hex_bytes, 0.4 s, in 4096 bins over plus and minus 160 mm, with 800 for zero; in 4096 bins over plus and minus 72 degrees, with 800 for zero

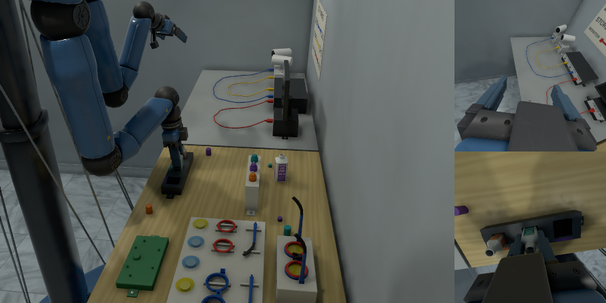R -168 703 1185, 10 100 -1, -11 0 -99, 31. L -222 416 1690, 36 58 73, 90 0 -44, 94. Base. Camera 766, 0 49 87, 100 0 0

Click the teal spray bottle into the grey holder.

7E88048CA802808801C748008008008008008000008007FD7FF
